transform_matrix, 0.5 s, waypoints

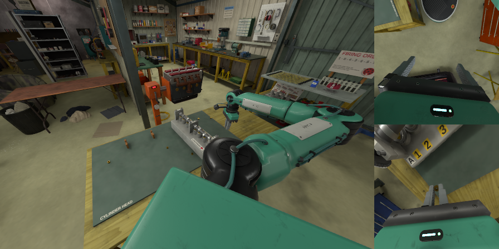R 109 -746 158, 0 0 -100, 54 -84 0, 11. L 377 296 574, -1 0 -100, -57 82 1, 110. Base. Head -66 38. Camera 87 -80 663, 32 -71 -62, -91 -41 0
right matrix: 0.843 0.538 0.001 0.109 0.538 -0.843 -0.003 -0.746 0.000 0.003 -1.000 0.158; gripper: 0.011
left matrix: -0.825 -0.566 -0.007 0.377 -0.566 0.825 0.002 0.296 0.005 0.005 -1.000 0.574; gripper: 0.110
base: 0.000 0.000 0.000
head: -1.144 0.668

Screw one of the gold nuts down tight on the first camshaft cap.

right matrix: 0.391 0.920 -0.004 0.122 0.920 -0.391 0.002 -0.710 0.000 -0.004 -1.000 0.191; gripper: 0.000
left matrix: -0.825 -0.566 -0.007 0.377 -0.566 0.825 0.001 0.296 0.005 0.005 -1.000 0.574
head: -1.142 0.668
